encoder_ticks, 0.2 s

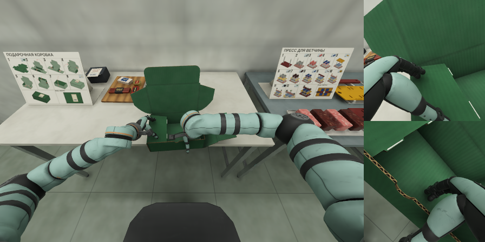R joints 73 35 -75 108 84 -100 116, 421 -24 830, -33 -1 -94, 94 6 -33, 81, tips 13 -7 102, 18 89 104, 4 84 106. L joints 34 49 -39 130 42 -87 117, 468 124 895, 22 -46 -86, -96 -26 -11, 81, tips 13 7 104, 18 -86 105, 4 -88 105. Torso joints 228. Base. Head 0 43. Camera 143 0 1347, 63 0 -78, 0 -100 0
2884,2450,1189,3275,3002,906,3372,81,13,-7,102,18,89,104,4,84,106,2433,2605,1604,3533,2529,1056,3377,81,13,7,104,18,-86,105,4,-88,105,228,0,0,2048,2047,2537

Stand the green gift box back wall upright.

2877,2443,1186,3251,3012,913,3355,81,14,-6,103,18,90,105,2,98,105,2525,2679,1577,3460,2747,1178,3137,81,8,7,104,18,-87,105,4,-87,106,227,0,0,2048,2046,2537
